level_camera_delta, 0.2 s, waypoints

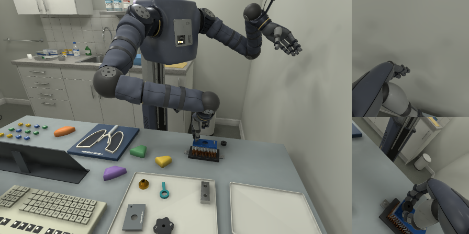R 87 440 670, 0 100 0, -2 0 100, 18, tips 15 31 124, 24 65 125, 6 63 125, -10 43 56, -22 42 51. L 462 116 831, 13 66 -74, -95 -13 -29, 96, tips 15 12 123, 21 -106 124, 4 -106 125, -13 -107 122, -28 -104 102. Base. Camera 535, 0 46 89, 100 0 0

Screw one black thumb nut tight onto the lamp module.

R500504500500501499485t501512497i499494498m500494498r500500500l500500500 L499499500 B500500500
